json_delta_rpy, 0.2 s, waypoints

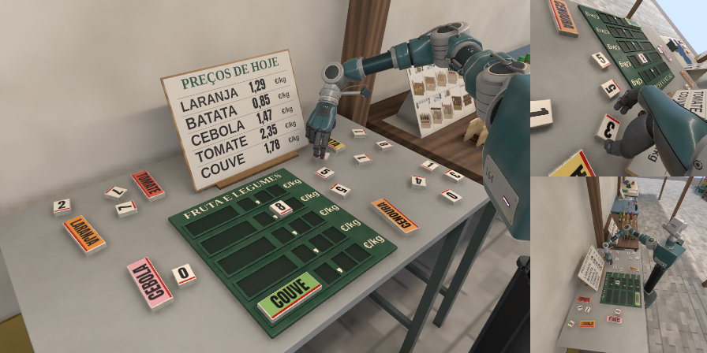R 374 -462 920, 0 0 -100, 28 96 0, 54, tips 15 12 124, 24 81 125, 7 81 125, -10 40 66, -21 39 60. Base. Camera 450 584 1536, 8 -81 -58, -99 -12 3

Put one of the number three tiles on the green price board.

{"arm": {"position": {"x": -0.3, "y": -3.0, "z": -3.9}, "rotation": {"roll": 0.0, "pitch": 0.0, "yaw": 0.1}, "thumb": {"thumb_x": 0.1, "thumb_y": 0.4, "thumb_z": 0.0}, "index": {"index_x": 0.0, "index_y": -0.4, "index_z": 0.0}, "middle": {"middle_x": 0.0, "middle_y": 0.2, "middle_z": 0.0}, "ring": {"ring_x": 0.0, "ring_y": 0.0, "ring_z": 0.1}, "little": {"little_x": -0.1, "little_y": 0.0, "little_z": -0.3}}}
